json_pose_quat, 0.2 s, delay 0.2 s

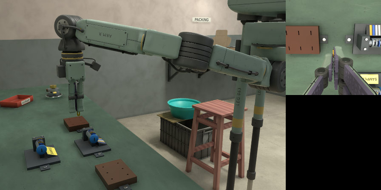R 732 -411 917, 0 -1 -100, 32 95 0, 0. Camera 1151 274 1158, -71 -66 -25, -68 73 0
{"arm": {"position": [0.732, -0.411, 0.917], "rotation": [0.003, 0.163, 0.987, -0.002], "gripper": 0.000}}

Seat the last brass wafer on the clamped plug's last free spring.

{"arm": {"position": [0.749, -0.338, 0.911], "rotation": [-0.001, 0.163, 0.987, -0.001]}}
